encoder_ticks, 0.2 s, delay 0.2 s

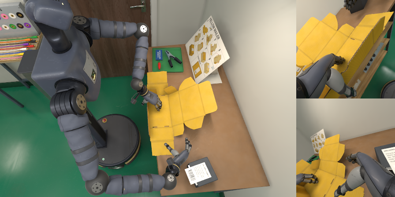R joints 13 53 -25 72 132 -54 -20, 506 -311 957, -12 89 -44, 99 12 -4, 96, tips 15 -12 123, 21 106 124, 4 106 125, -13 106 122, -28 104 102. L joints 75 13 -123 108 26 -62 98, 392 -27 873, -9 5 -100, -90 42 10, 96, tips 16 8 123, 21 -106 124, 4 -103 126, -12 -107 121, -28 -103 103. Torso joints 829. Base. Camera 360 -575 1901, 2 51 -86, 99 -10 -4
2196,2654,1767,2872,3545,1430,1817,96,15,-12,123,21,106,124,4,106,125,-13,106,122,-28,104,102,2896,2199,646,3272,2340,1346,3167,96,16,8,123,21,-106,124,4,-103,126,-12,-107,121,-28,-103,103,829,0,0,2048

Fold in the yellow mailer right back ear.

2329,2656,1613,2821,3454,1420,2198,96,15,-12,122,20,106,124,4,106,125,-13,106,122,-28,104,102,2894,2198,643,3261,2367,1358,3156,94,15,8,124,21,-106,124,4,-96,128,-12,-107,121,-28,-105,102,829,0,0,2048
